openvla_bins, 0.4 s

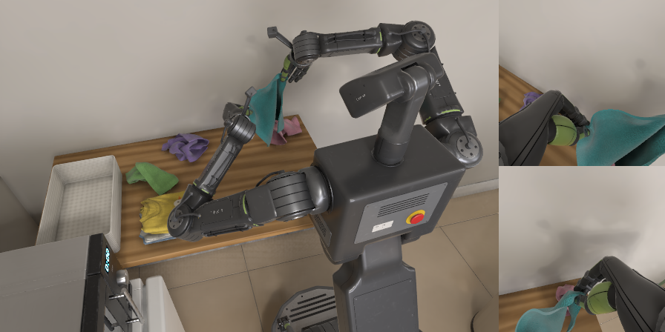R 110 -291 1165, -35 50 79, 40 -69 61, 0, tips 11 38 125, 21 52 126, 4 54 128, -13 47 122, -28 49 110. L -6 -182 1193, 50 -14 85, 82 40 -41, 0, tips 14 -40 125, 20 -52 126, 4 -51 126, -13 -47 122, -28 -49 110. Base. Camera 1863, -3 -71 -71

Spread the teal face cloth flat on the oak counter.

131 136 125 128 115 104 0 128 128 128 128 128 128 128 128 128 128 128 128 128 128 128 116 131 112 114 140 158 0 128 128 128 128 128 128 128 128 128 128 128 128 128 128 128 128 128 128
